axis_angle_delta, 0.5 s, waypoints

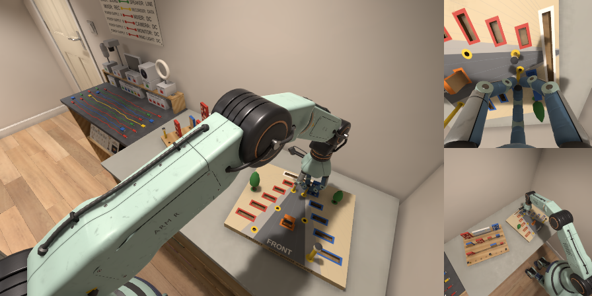R 629 -177 88, -1 -1 -100, 80 -61 0, 7, tips 0 -11 146, 9 6 146, -11 6 146. Base. Camera 99 -220 683, 57 47 -67, 62 -79 -3

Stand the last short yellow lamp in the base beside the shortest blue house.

position: 0.5 0.2 -0.8; rotation: -0.99 0.12 0.01 0.9; gripper: 0.0; thumb: 0.0 1.2 -0.6; index: -1.6 -0.7 -0.9; middle: 1.6 -0.9 -0.9
